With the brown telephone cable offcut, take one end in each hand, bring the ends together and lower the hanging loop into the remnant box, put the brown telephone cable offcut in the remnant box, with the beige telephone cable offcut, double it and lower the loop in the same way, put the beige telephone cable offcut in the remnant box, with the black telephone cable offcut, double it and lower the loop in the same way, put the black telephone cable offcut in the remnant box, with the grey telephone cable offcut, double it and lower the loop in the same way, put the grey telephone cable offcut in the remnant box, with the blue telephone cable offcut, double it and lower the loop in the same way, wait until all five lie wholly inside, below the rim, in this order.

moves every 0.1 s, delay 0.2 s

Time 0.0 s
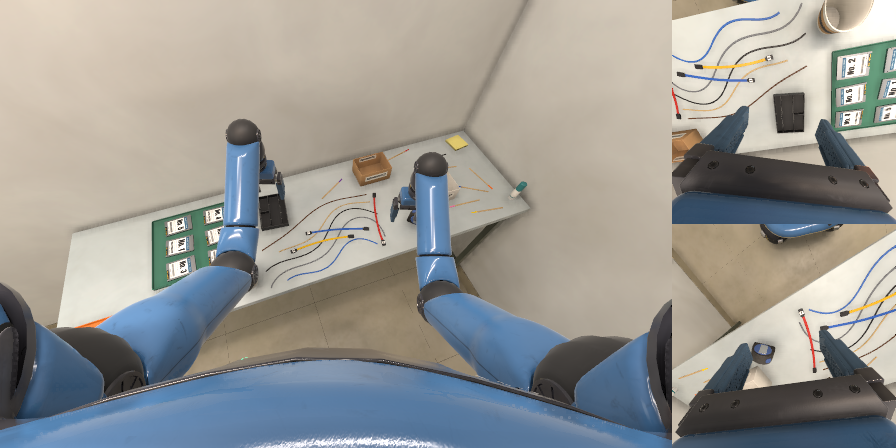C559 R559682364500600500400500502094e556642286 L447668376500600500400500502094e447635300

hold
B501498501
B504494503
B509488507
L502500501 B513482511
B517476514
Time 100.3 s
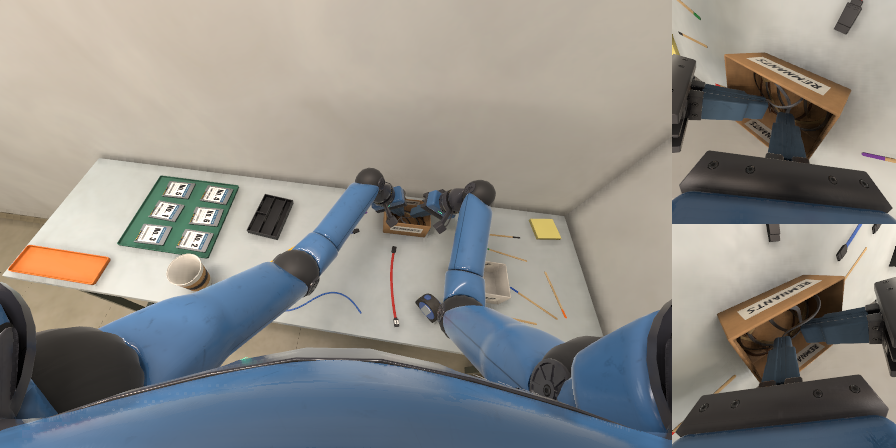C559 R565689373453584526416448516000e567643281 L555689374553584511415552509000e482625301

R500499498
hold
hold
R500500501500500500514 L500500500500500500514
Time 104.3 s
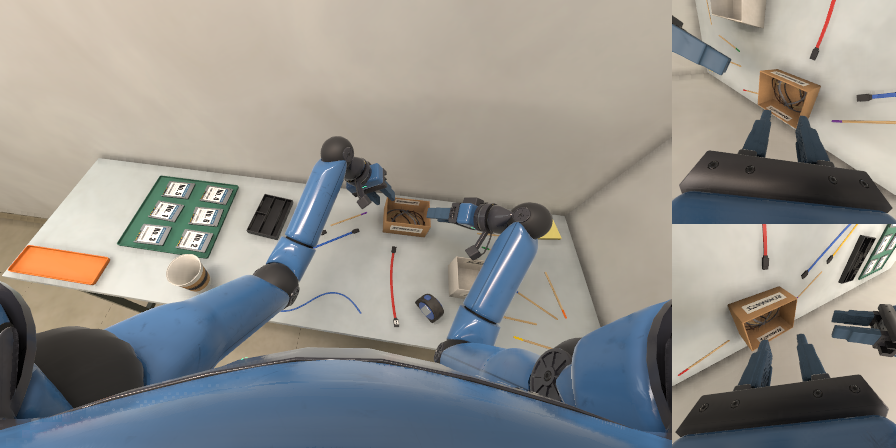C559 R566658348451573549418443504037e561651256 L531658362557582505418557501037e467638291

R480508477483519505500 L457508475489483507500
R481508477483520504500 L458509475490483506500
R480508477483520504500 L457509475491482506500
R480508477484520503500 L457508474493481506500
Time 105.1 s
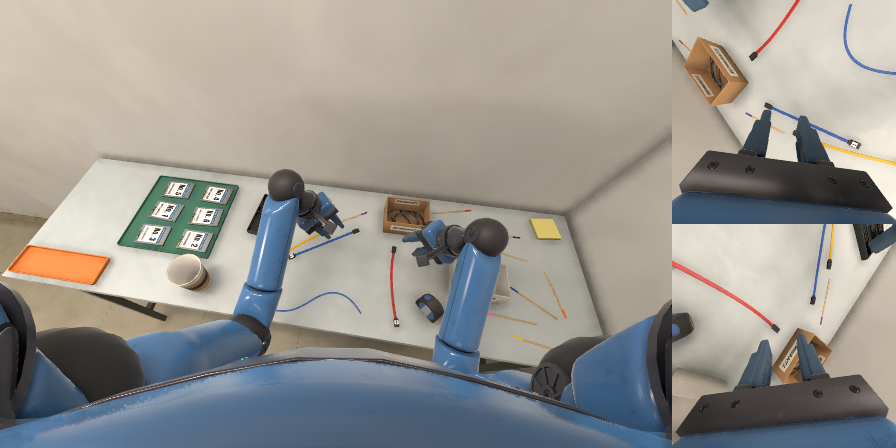C559 R548666328468589533451455574037e554652240 L493665340539591511427538443037e452650265

R480508478487523501500 L456509475497480504500
R480508477488523500500 L456509475497479505500
R480508477489524500496 L457509475497479506496
R481508477490524500500 L457508475497479506500
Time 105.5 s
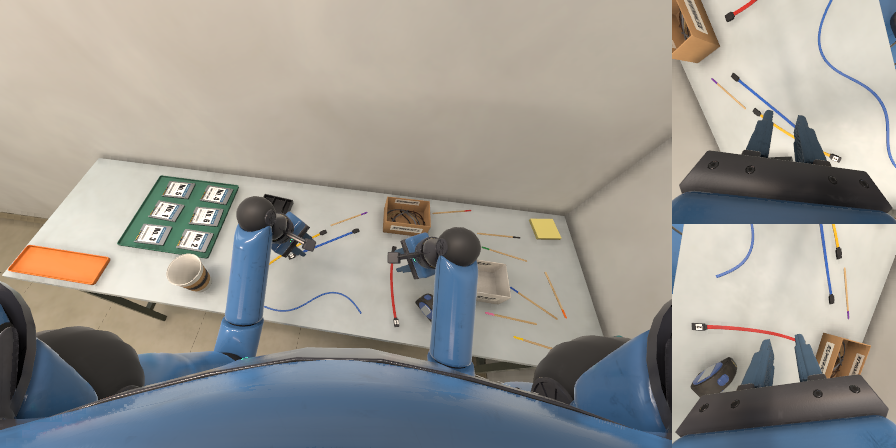C559 R540669319476594525477470593032e555651233 L476668330530594517443532424032e447652248

R481508477491524500500 L457508475496479506500
R480508477491524499500 L457509475495480506500
R480508477492524499497 L456509475495480506497
R480508478493525500500 L456509475495479506500
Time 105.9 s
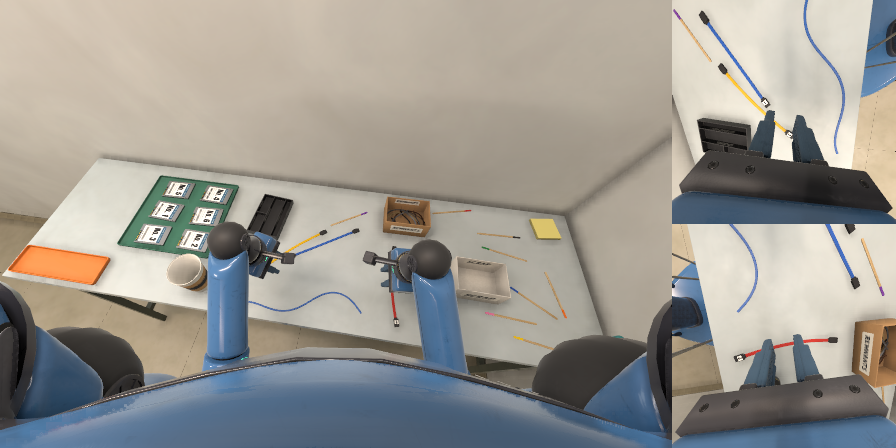C559 R532673309485597518513484598028e560650229 L457672319517597519468524408028e447651235

R481508478494525501500 L457509475495479507500
R483508480495522501500 L461508477495481506500
R485507482496519500500 L467507481496484505500
R489505488497513500500 L476505487497489504500
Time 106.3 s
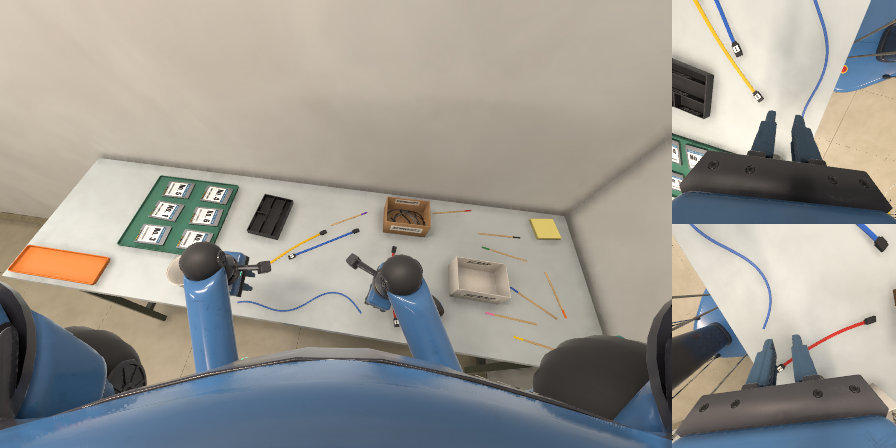C559 R523676299491599513548493588025e565650228 L438676308503599515497515401025e452650226

R493503493498508501500 L485504492498493503500
R497501497 L493502497
R499500499499501500500
hold
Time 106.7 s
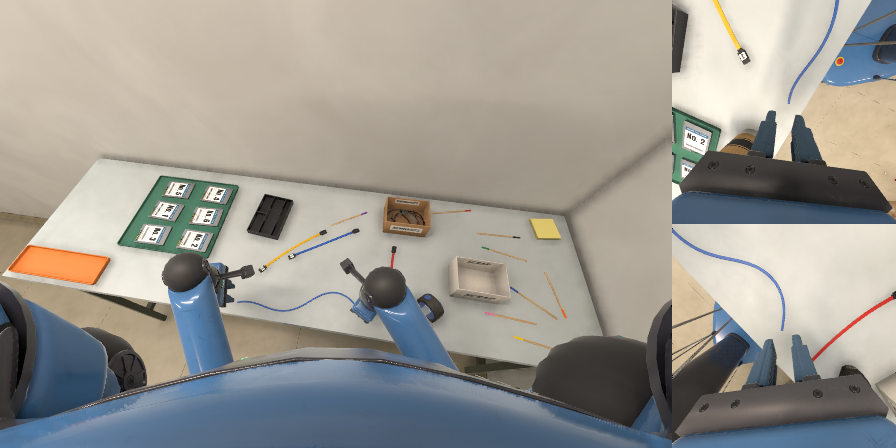C559 R519678295493599511563496578025e567650228 L429678302497599511511512401025e454649225

hold
hold
hold
R500509501499500500500 L500509500498500500500
R499520502498500499500 L502520500496500499500
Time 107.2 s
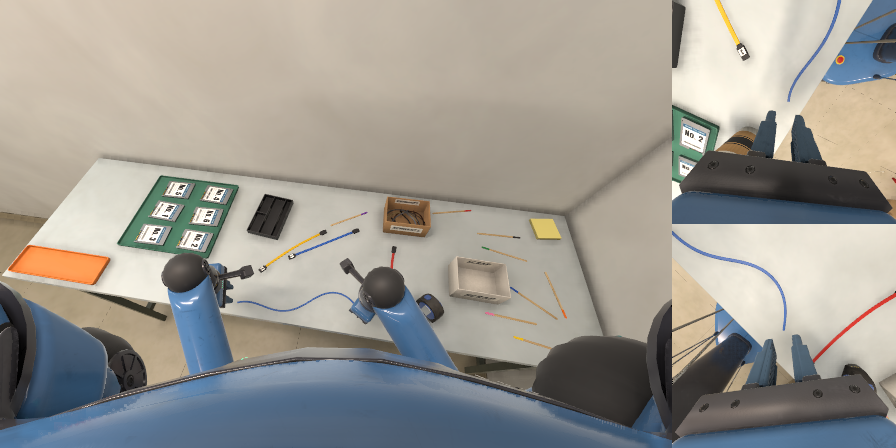C559 R519678295493599510563497578025e567650229 L429678302496599511511512401025e454649225

R498530502495500496500 L503531500494501498500
R497536503493500495500 L504537501493501498500
R498532503495500496500 L503533501494500498500
R499523502497500498500 L502524500497500499500
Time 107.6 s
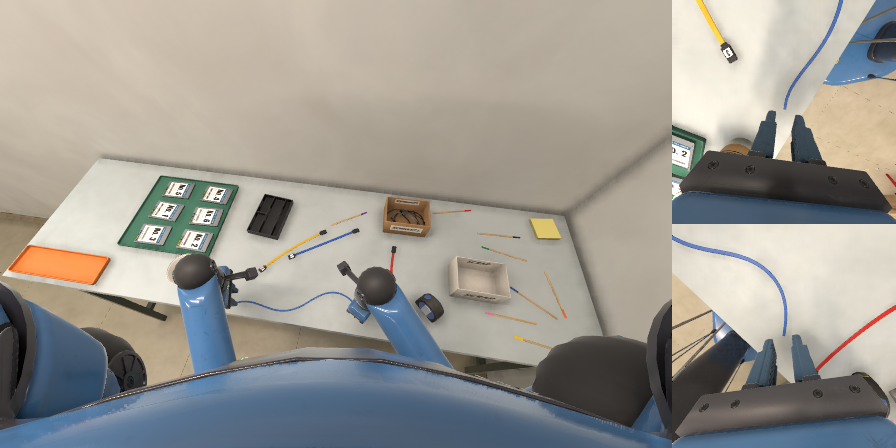C559 R518693296499600502563499578025e565650231 L431693303499600501510502401025e453649226

R500514500 L501514499
R500507499 L501507499
R500503499 L500503499
L500501500
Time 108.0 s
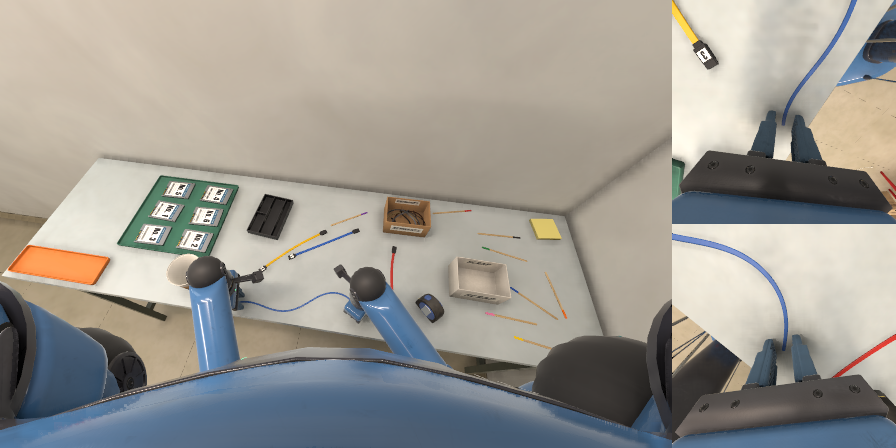C559 R518698296500600500563500578025e564651232 L431698303500600500510500401025e453649227

hold
R500501500500500500476 L500500500499500499476
hold
L500500500500500500500
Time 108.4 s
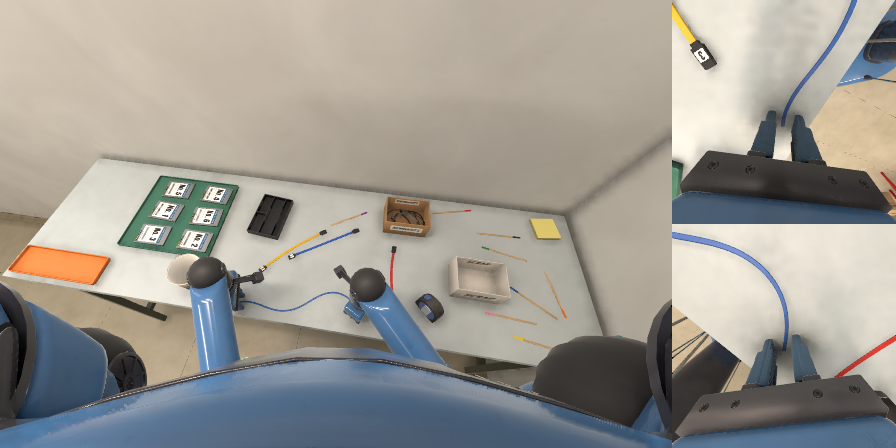C559 R518698296500600500563500578025e564651232 L431698303500600500510500401025e453650227

hold
hold
hold
hold
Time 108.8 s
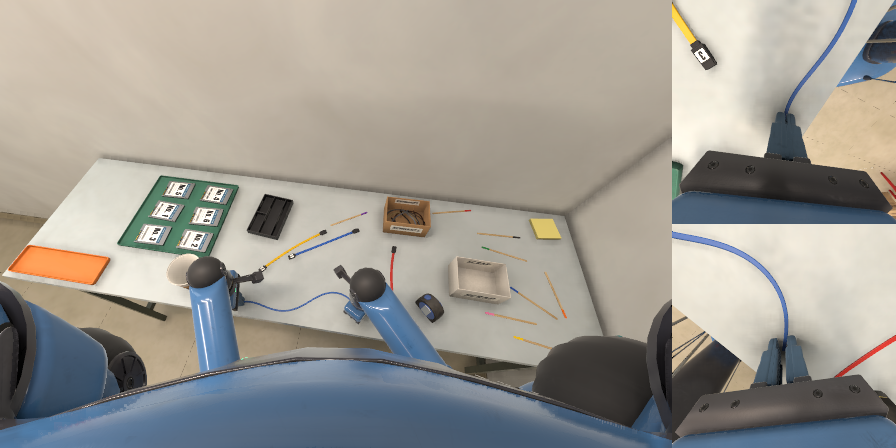C559 R518698296500600500563500578000e564651232 L431698303500600500510500401000e453650227

hold
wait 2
R499495500501497501500 L501494500501503500500
R498487501502493501500 L503486501502506499500
R496473501505488502500 L505473500505510497500
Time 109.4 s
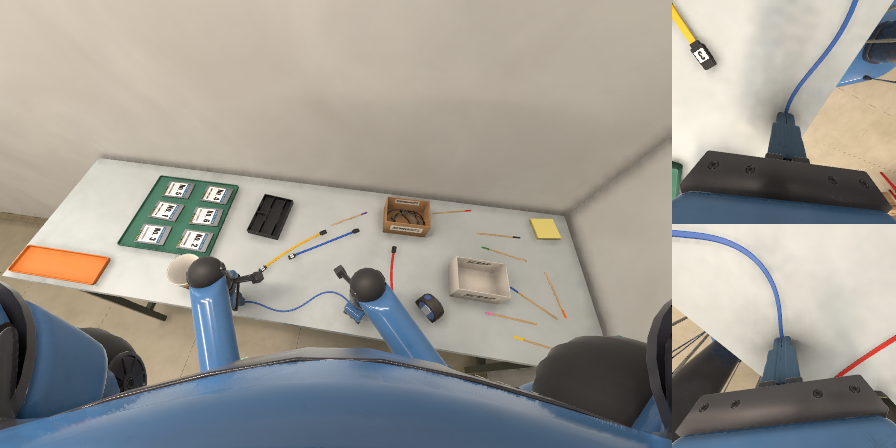C559 R518697296499600501561500579000e565651232 L431697303500600500508500400000e453649226

R494461501507483503500 L508462500507515496500
R496455504510479504500 L514456504511519496500
R500454510512477504500 L520454511514520497500
R505459519512477503500 L529458522514520497500
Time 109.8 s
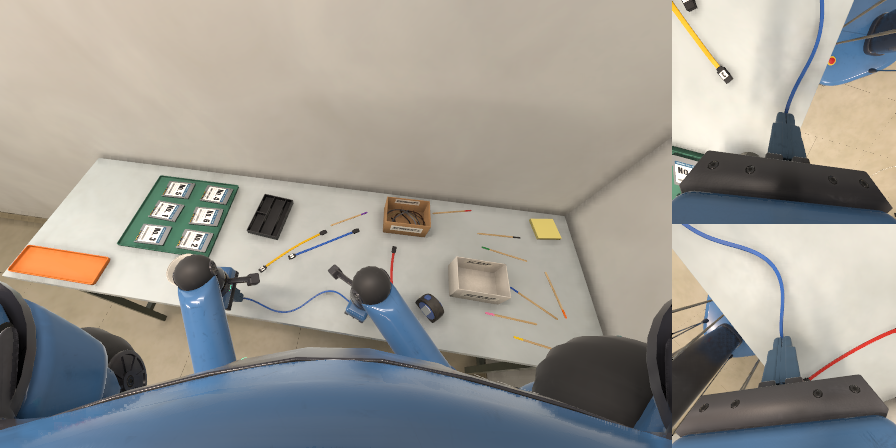C559 R516682297493599511541493591000e566650231 L435682303506599511487512402000e454649225

R510464527512478501500 L537465532513520497500
R513469534512479500500 L542470536512519497500
R514472539513479499500 L546471535512519496500
R516472540513479497500 L549472531511519496500
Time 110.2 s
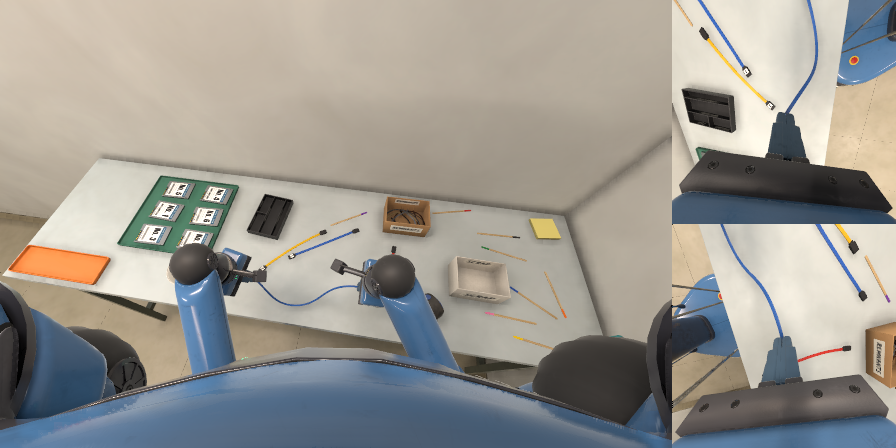C559 R520664310484595527504474596000e561651233 L453664317517594529457534416000e449651231

R517472538514479496500 L550472528510519497500
R519472537514480496500 L549472525510518498500
R520472535514481495500 L548472523511518498500
R521472532514481494500 L547472523511518499500
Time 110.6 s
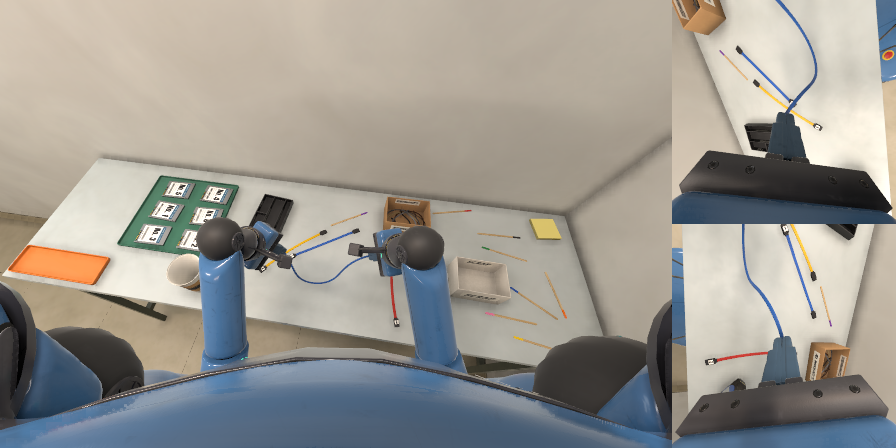C559 R528651327478589540473455585000e555652243 L474652329529588537437547438000e447652246

R521473530514481494500 L547473524510517499500
R521476526514482493500 L548476527509517500500
R521480523513482493500 L549479530508517501500
R522486523511482493500 L550484533509517502500
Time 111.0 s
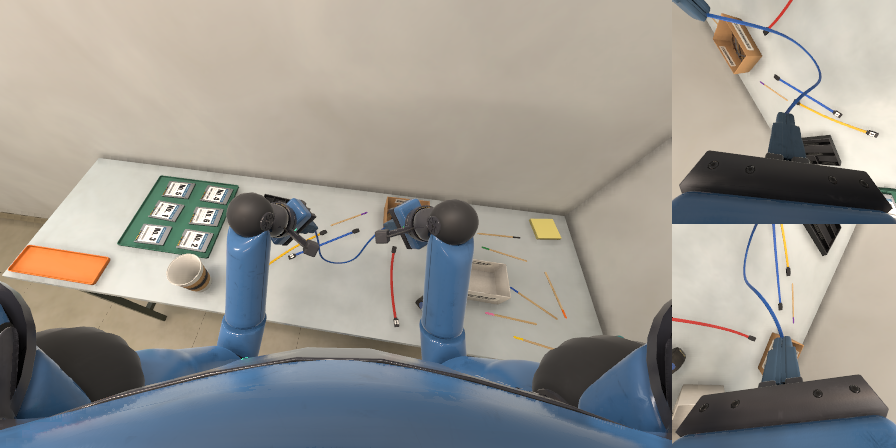C559 R537640339473582551447443563000e555651254 L495641340539583540424554463000e452651262

R523491526510483492500 L552490534510516502500
R522493530510483492500 L552494534512515502500
R522495533510483493500 L552495534513514501500
R523496535512484493500 L552496534514514501500
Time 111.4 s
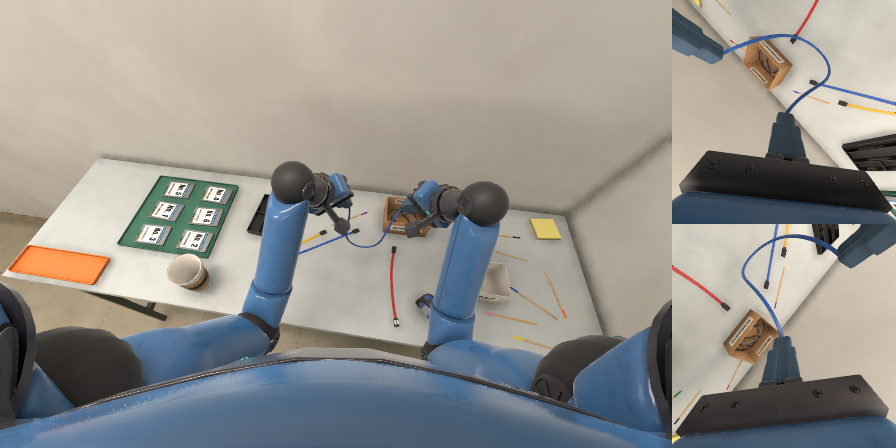C559 R546637350468577555429442540000e557650264 L514637352545579542417554488000e462646276

R523495535514485492500 L552496534516514502500
R523495535515486492500 L552496534516513502500
R523496534515486492500 L552496533516512502500
R521496531514488492500 L547496531515511502500
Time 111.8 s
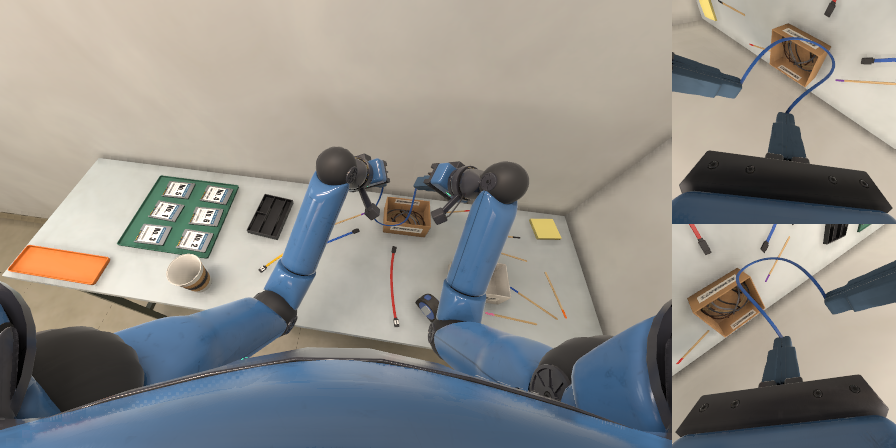C559 R556635366463570561416447510000e563647272 L537635367552570548416551518000e471640284

R518496527513490493500 L540496527513509501500
R512498518509493495500 L528497518509506501500
R507498510506496496500 L516499511506504501500
R502498504 L507499505
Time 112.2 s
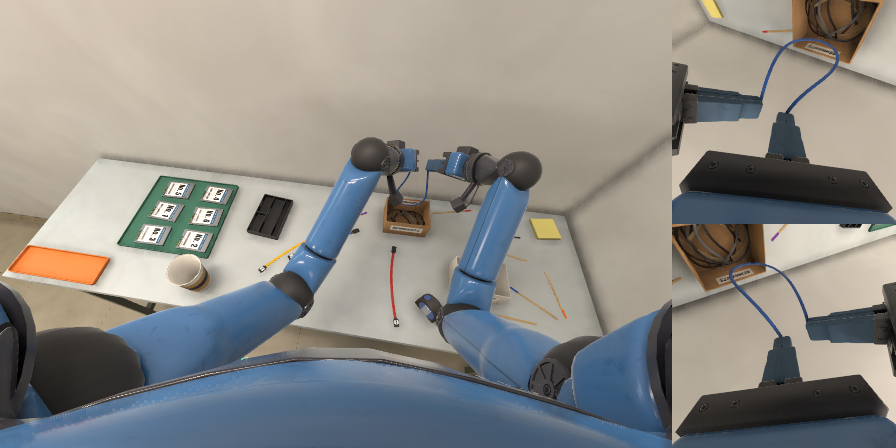C559 R564634377459562567411456487000e566645277 L554634378557563552418543538000e479634290

hold
hold
R500500500
L501500500
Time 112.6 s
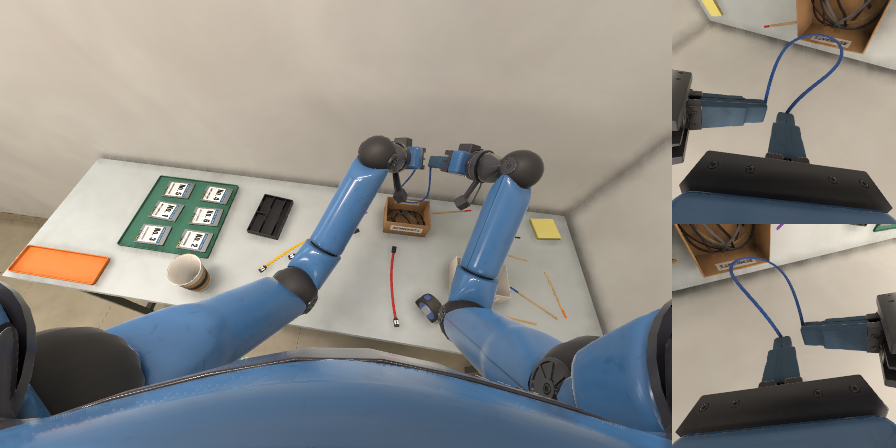C559 R565633378460561568411458485000e567645278 L556633379558562553419542540000e480634291

hold
L500500500
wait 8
R500505501 L500505502
R500512503 L500512504
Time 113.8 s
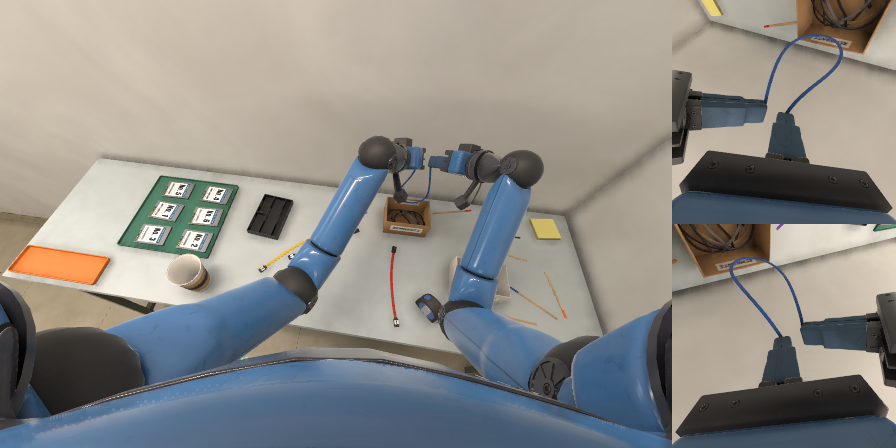C559 R565633378460561568411458485000e567645278 L556634380558562553419542540000e480634291

R500522506 L500521507
R500529509 L500528510
R501531513 L500530513500500499500
R502529516500501500500 L501529516501501499500
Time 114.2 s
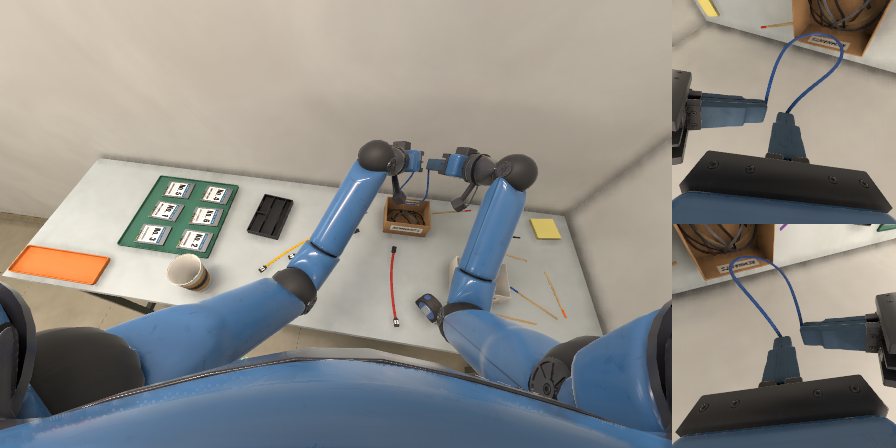C559 R565640381459561568411458485000e566646276 L556641382558562553419542540000e479634291

R502527517 L502528518
R502526516499499498500 L502527516499500501500
R501526507498493497500 L501526505498498502500
R498526496497487496500 L498525494498496504500
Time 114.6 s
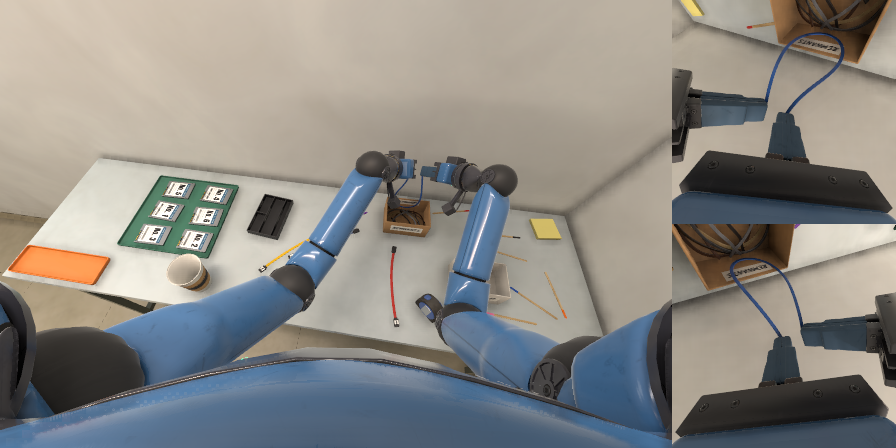C559 R566653388460562568411458485000e566645277 L557654389559561553419543541000e479632294

R496526488497484495500 L496526485498496506500
R494525484497485495500 L495525481498498506500
R493524482496495497500 L493524482497503505500
R494524482496504499500 L494524484496509503500
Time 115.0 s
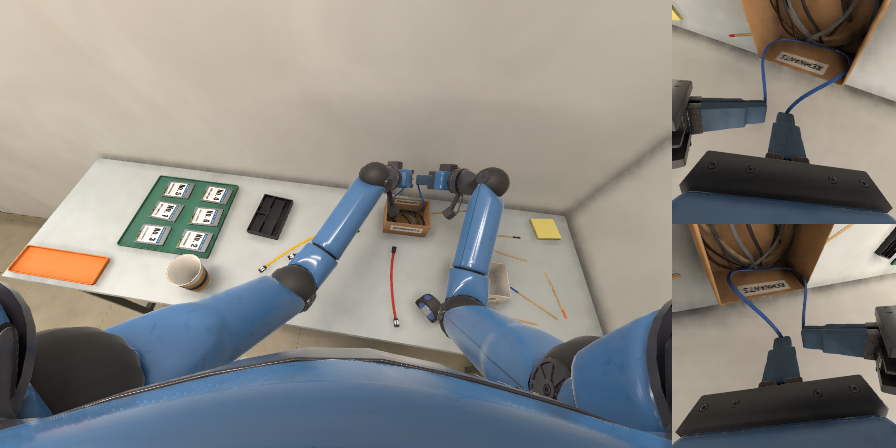C559 R564667385451568555413463467000e567644279 L556667385552567553414537536000e478635290

R498524481494508500500 L498524484494509501500
R502525480490509501500 L502525483490507500500
R503527484486505501500 L504527486486507502500
R503528490484500501500 L504528491485508505500
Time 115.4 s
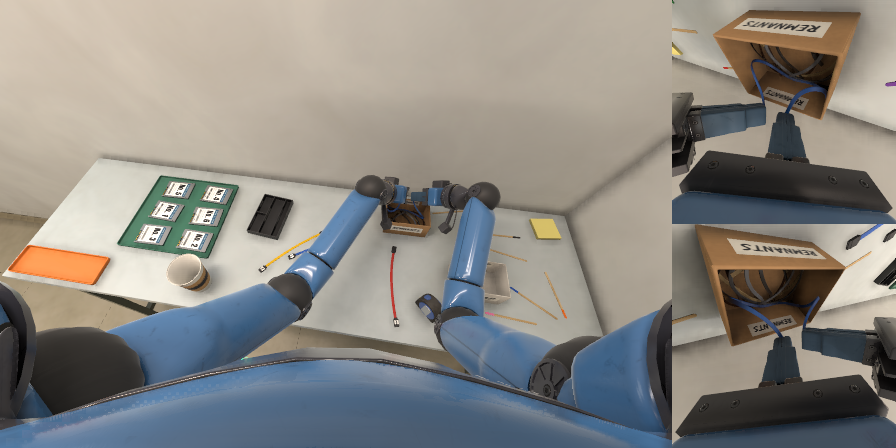C559 R564678376456573552410461480000e564648271 L555678378555573539418539542000e477636289

R502523496486497500500 L502523496486508505500
R501516498489497500500 L500516499490506504500
R500508499494498500500 L499507500495503502500
hold
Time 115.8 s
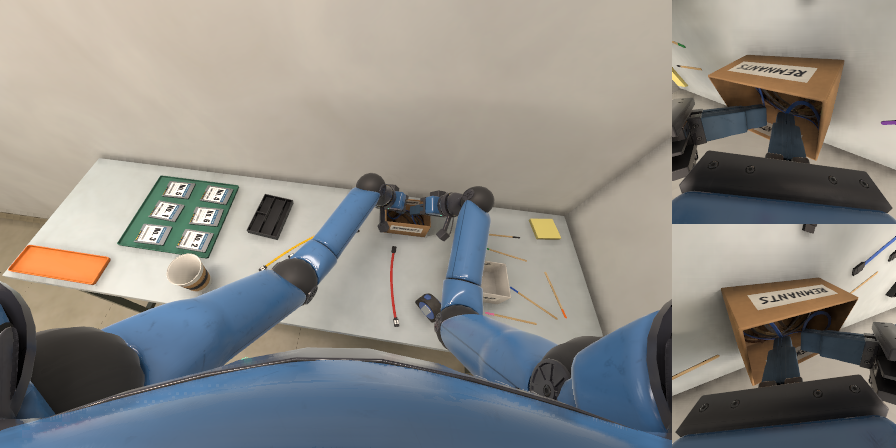C559 R564687373455581536411457486000e565645277 L556687375554582520420542542000e481628298

hold
hold
hold
hold
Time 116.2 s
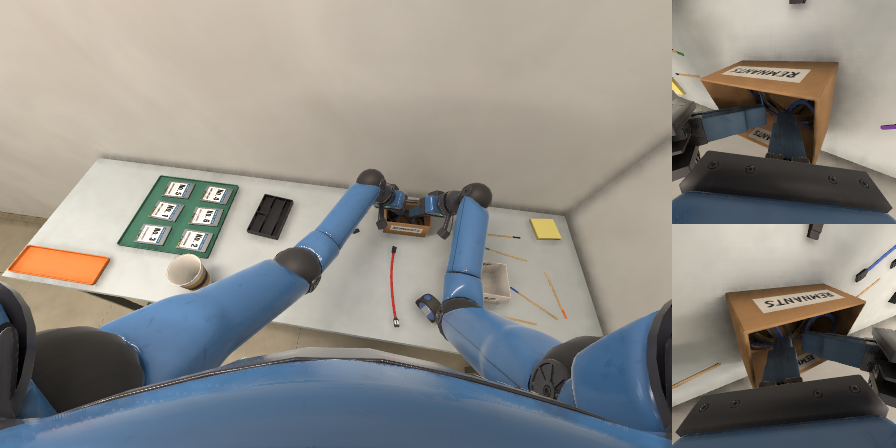C559 R564688373454583533411456486000e566645278 L556688375553583517420542543000e481627299

hold
R500500500 L500500500
R500500500
hold
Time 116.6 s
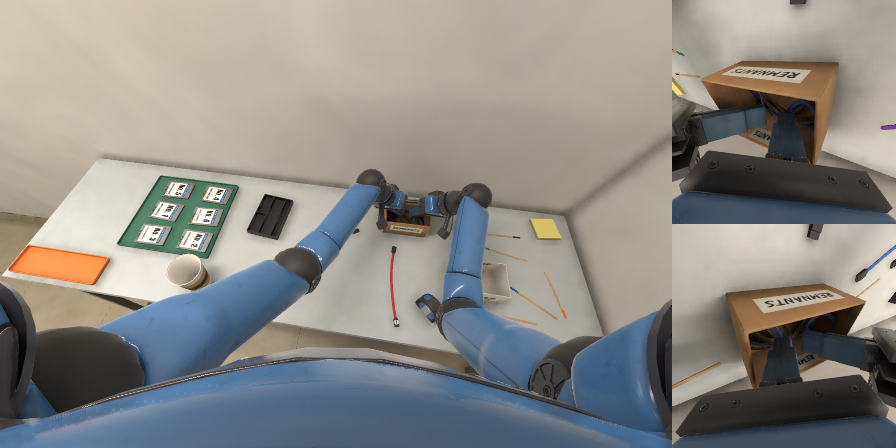C559 R564688373454583533411456487000e566645278 L556688375553583517420542543000e481627299

L500500500
hold
R500500500500500500514 L500500500500500500514
R500500500500500500513 L500500500500500500513
hold
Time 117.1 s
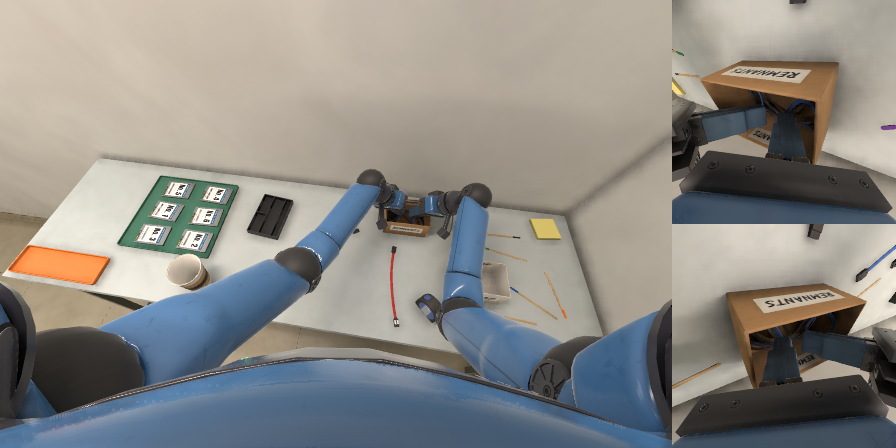C559 R564689373454583533411456487000e566645278 L556689375553583517420542543000e481627299

R500499500
hold
hold
R501498500501500501500 L500498499499500498500
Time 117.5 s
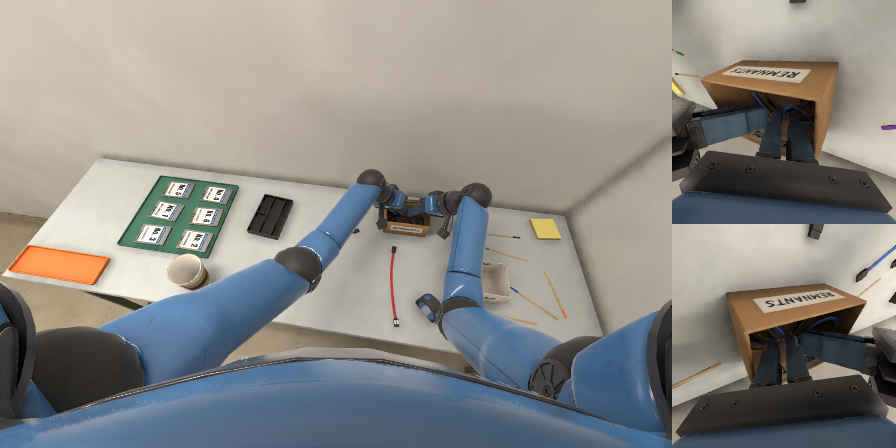C559 R564689374454583533411456487013e566645278 L556689375553583517420542543013e481627299

R501496500501499504500 L499496499499501496500
R500494499501498509500 L498494499498502492500
R500490499501497514500 L499490500497503487500
R500487499501496515504 L499487500497504485504
